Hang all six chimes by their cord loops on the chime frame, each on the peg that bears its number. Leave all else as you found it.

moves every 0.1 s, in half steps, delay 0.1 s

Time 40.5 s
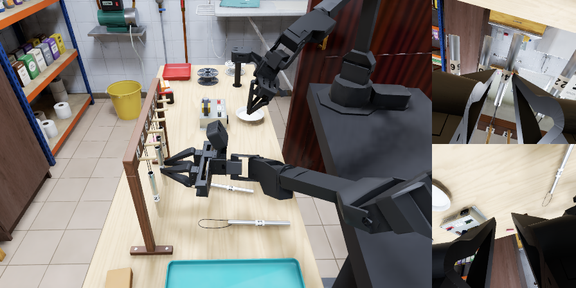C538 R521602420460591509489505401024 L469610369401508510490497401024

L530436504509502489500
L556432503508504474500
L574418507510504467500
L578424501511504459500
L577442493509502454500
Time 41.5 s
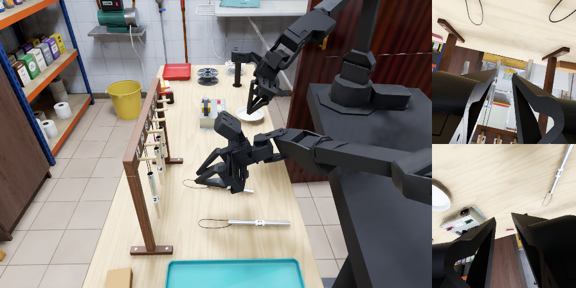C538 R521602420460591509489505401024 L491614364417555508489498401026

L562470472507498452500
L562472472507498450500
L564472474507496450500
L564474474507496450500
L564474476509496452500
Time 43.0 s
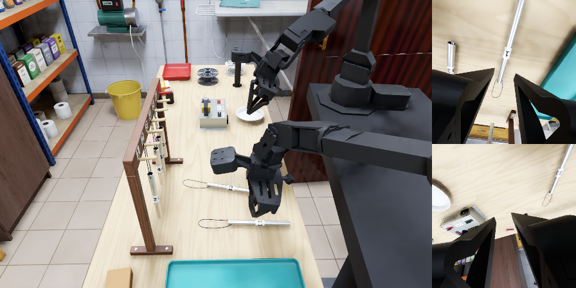C538 R521602420460591509489505401024 L521624351484599504492503400030

L496484506506500498500
L496510508505500490500
L496532508503498482500
L496552508501498478500
L496550506501496478500
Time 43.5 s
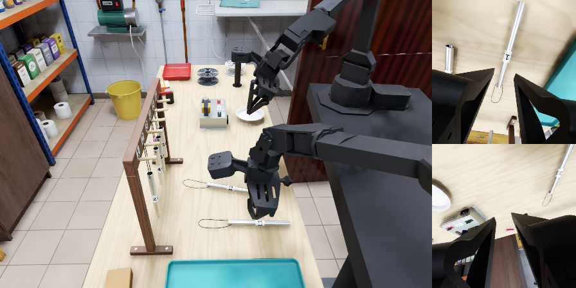C538 R521602420460591509489505401024 L521627351490599505492504400030

L496538506503498482493
L494518506503498488500
hold
hold
L493488510504500500477
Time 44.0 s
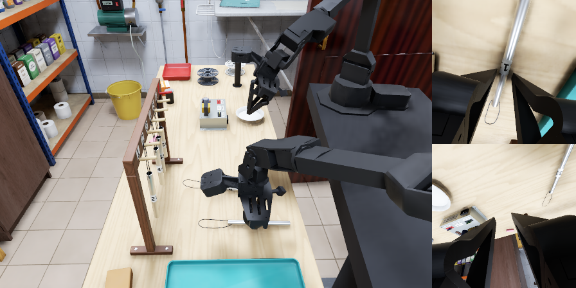C538 R521602420460591509489505401024 L521635351500600504494504400023

hold
L494488508
hold
hold
hold
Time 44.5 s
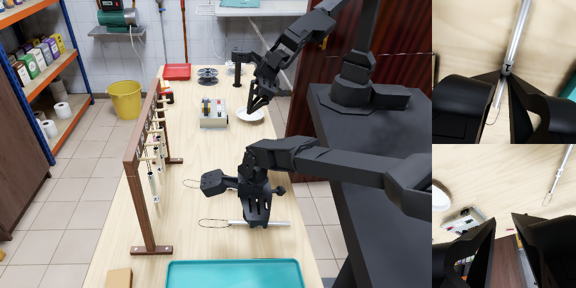C538 R521602420460591509489505401024 L521635351501600504494504400011

L496452506505500508500
L498416502507500516500
L488376497508500529500
L472336494510502539500
L451318489513504549500
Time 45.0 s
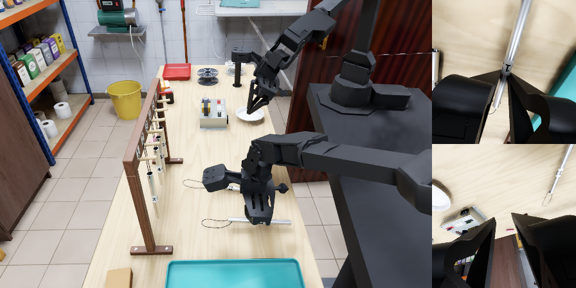C538 R521602420460591509489505401024 L521630350494600504494503400011

L437314482513506555500
L429318476512508557500
L425320475512508559500
L426320473512508559500
L424320471514506559500
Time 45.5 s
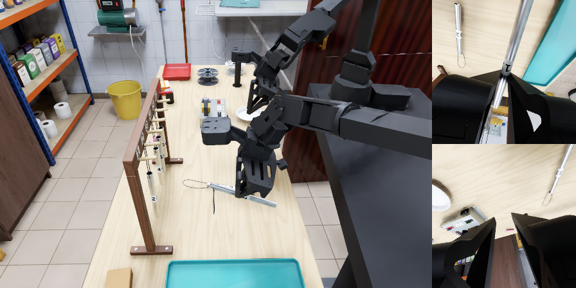C538 R521602420460591509489505401024 L509603346464593507488503401011

L426320469514506559500
L430322468514506559500
L434324472514506557500
L439330476515506553500
L455356481513504543500
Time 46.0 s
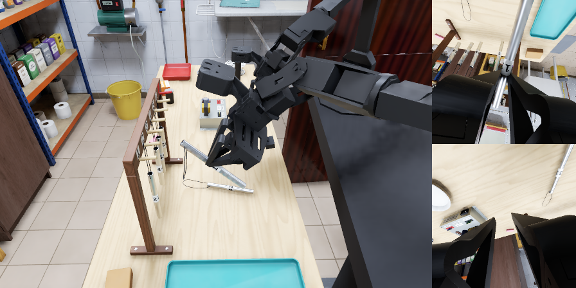C538 R521602420460591509489505401024 L496578342435575513482502402011

L469382486512502531500
L485408491513502521500
L492424494
L496434494
hold
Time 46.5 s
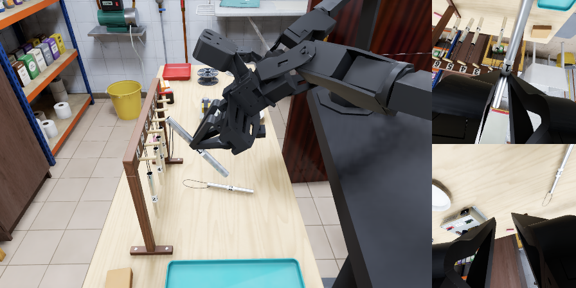C538 R521602420460591509489505401024 L491569340427566515481501402011

hold
L488466497508500506500
L474500502504500502500
L458516501502500500500
L448524503
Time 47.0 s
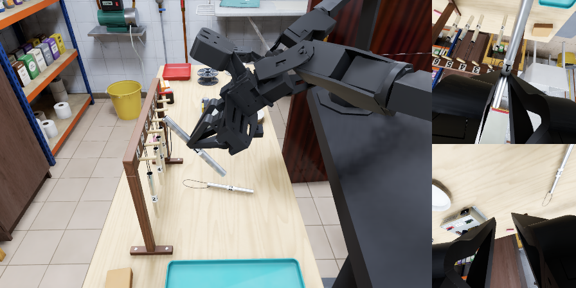C538 R521602420460591509489505401024 L489569340426566516481502402011

L442518498
L444504495504500504500
L457496481505498510500
L476494468507496516500
L490526467507494522500
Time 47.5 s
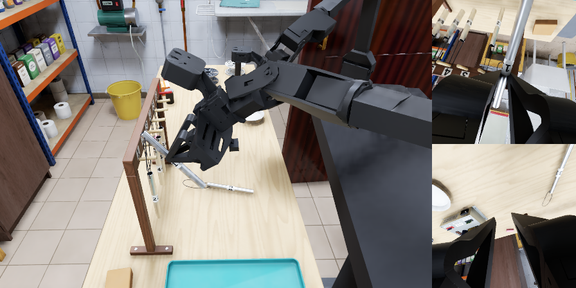C538 R521602420460591509489505401024 L480575338426566515481501402011

L495562478502494528500
L493568488504496538500
L492570498501496544500
L488576505499498544500
L483574511497498546500
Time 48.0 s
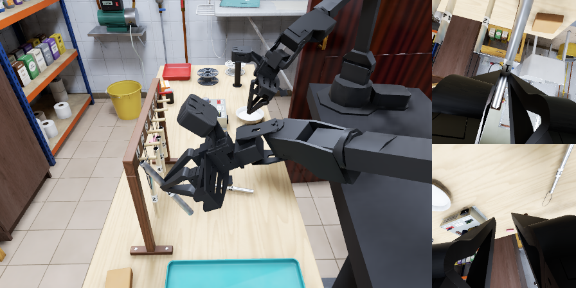C538 R521602420460591509489505401024 L478589334414550510489502401011

L475560518497500548500
L468548526499498550500
L468542528501498548500
L470538528501498546500
L476524527504500538500
